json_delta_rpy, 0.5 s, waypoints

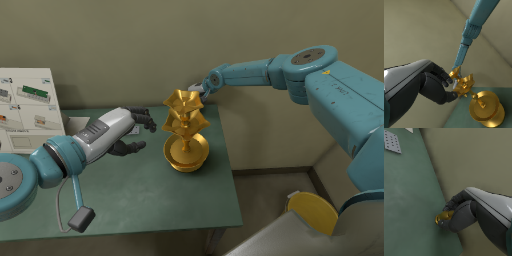R 659 -327 37, 0 0 -100, 97 26 0, 22, tips 16 26 124, 22 63 125, 4 64 126. L 402 -61 269, 28 -52 -81, -38 71 -59, 24, tips 15 -28 124, 21 -66 125, 4 -66 125. Base. Head -28 49. Camera 140 -36 572, 58 -31 -75, -46 -89 0

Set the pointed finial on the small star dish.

{"right": {"position": {"x": -0.1, "y": 0.6, "z": 19.3}, "rotation": {"roll": -0.2, "pitch": -0.4, "yaw": 0.3}, "grip": 0.08, "thumb": {"thumb_x": 0.0, "thumb_y": 11.9, "thumb_z": -3.0}, "index": {"index_x": -1.3, "index_y": -7.4, "index_z": -2.3}, "middle": {"middle_x": 0.7, "middle_y": -6.8, "middle_z": -2.6}}, "left": {"thumb": {"thumb_x": 0.0, "thumb_y": -0.1, "thumb_z": 0.0}, "index": {"index_x": 0.0, "index_y": 0.4, "index_z": -0.6}, "middle": {"middle_x": -0.3, "middle_y": 0.5, "middle_z": -0.1}}, "head": {"pan": 0.5, "tilt": 0.0}}
